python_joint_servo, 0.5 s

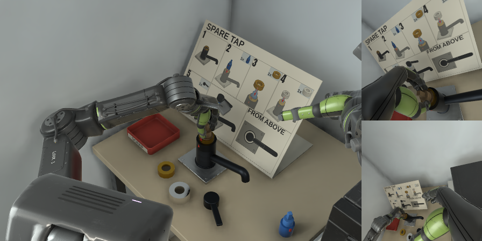R joints 105 13 -40 81 -98 91 -86, 456 64 492, -17 82 -55, 97 5 -22, 96, tips 15 -12 123, 21 106 124, 4 106 125, -13 107 122, -28 104 102. L joints 62 69 -46 105 54 -88 58, 508 414 134, 2 -4 -100, -87 -50 0, 20, tips 15 -27 124, 24 -62 126, 6 -62 125, -10 -40 66, -22 -39 59. Torso joints 320. Base. Camera -17 -296 983, 39 62 -68, 84 -54 -1
right.servo_j([1.830, 0.224, -0.699, 1.415, -1.707, 1.584, -1.508])
right.gripper.move(0.096)
right.move_thumb(0.015, -0.012, 0.123)
right.move_index(0.021, 0.106, 0.124)
right.move_middle(0.004, 0.106, 0.125)
right.move_ring(-0.013, 0.107, 0.122)
right.move_little(-0.028, 0.104, 0.102)
left.servo_j([1.091, 1.205, -0.799, 1.841, 0.950, -1.545, 1.004])
left.gripper.move(0.020)
left.move_thumb(0.015, -0.027, 0.124)
left.move_index(0.024, -0.062, 0.126)
left.move_middle(0.006, -0.062, 0.125)
left.move_ring(-0.010, -0.040, 0.066)
left.move_little(-0.022, -0.039, 0.059)
torso.move(0.320)
base.move(0.000, 0.000, 0.000)

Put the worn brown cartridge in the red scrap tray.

left.servo_j([1.177, 1.174, -0.769, 1.815, 0.978, -1.642, 0.958])
left.gripper.move(0.003)
left.move_thumb(0.016, -0.043, 0.120)
left.move_index(0.023, -0.056, 0.124)
left.move_middle(0.006, -0.056, 0.122)
left.move_ring(-0.010, -0.040, 0.060)
left.move_little(-0.021, -0.039, 0.055)
